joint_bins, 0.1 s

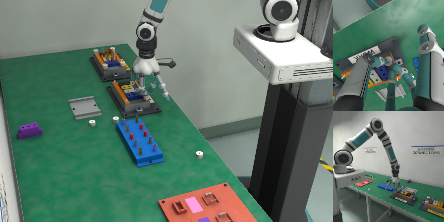R joints 20 41 117 0 22 -40, 483 -151 81, 0 0 -100, 94 35 0, 21, tips 0 -18 144, 96 -31 141, 14 10 143, -3 21 145, -100 -32 140. Torso joints 783. Base. Camera 796 1234 884, -23 -81 -53, -97 26 3

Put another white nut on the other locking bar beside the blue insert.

125 130 121 128 133 118 41 128 127 128 130 127 126 128 129 129 126 127 128 128 128 128 128 128 128 128
